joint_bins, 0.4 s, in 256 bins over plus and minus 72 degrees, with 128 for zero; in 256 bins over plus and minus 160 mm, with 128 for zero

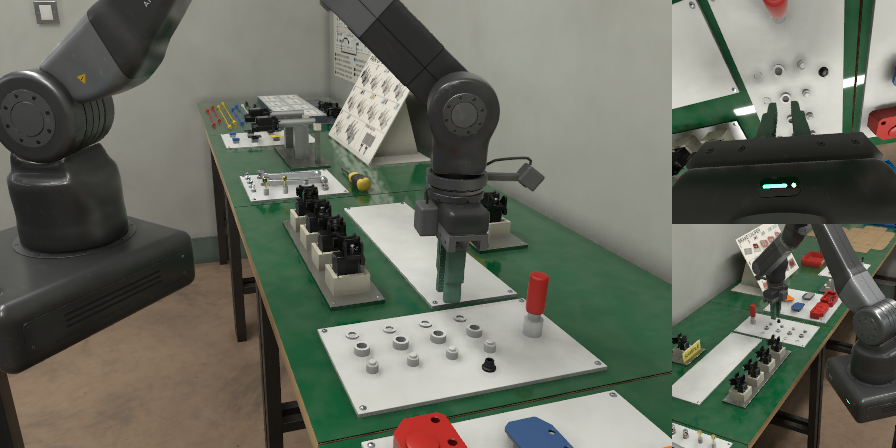R joints 65 51 82 0 47 -14, 230 -509 74, 0 1 -100, -78 -63 -1, 20. Torso joints 502. Base. Camera -393 -738 406, 79 50 -35, 54 -84 0

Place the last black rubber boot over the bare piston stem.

137 139 110 128 135 119 45 128 128 128 128
